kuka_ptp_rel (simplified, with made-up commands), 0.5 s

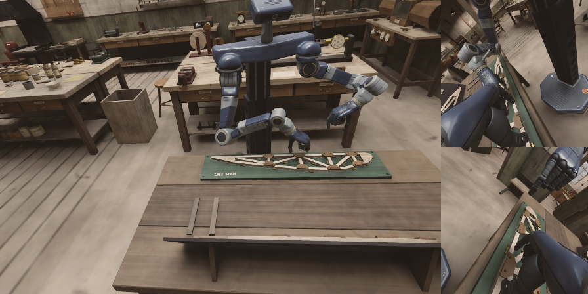R joints 23 31 -70 107 41 -79 -15, 360 60 62, 0 0 -100, 28 96 0, 43, tips 15 7 124, 15 86 125, 7 44 71, -10 41 62, -22 40 56. L joints 73 68 -75 100 108 -101 -76, 356 253 161, 0 0 -100, 29 96 0, 43, tips 15 -7 124, 15 -87 125, 6 -44 74, -10 -41 66, -21 -39 59. Torso joints 630. Base. Camera 1238 -440 807, -81 9 -58, 19 98 -10

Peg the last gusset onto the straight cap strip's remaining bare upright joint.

R: PTP_REL {A1 4.19, A2 4.38, A3 6.06, A4 15.03, A5 8.21, A6 -14.97, A7 5.84}
R: GRIP(42.7)
R: SET_middle({middle_x 0.0, middle_y -0.8, middle_z 0.9})
R: SET_ring({ring_x 0.1, ring_y 0.2, ring_z 2.3})
R: SET_little({little_x 0.8, little_y -0.9, little_z 2.5})
L: GRIP(42.8)
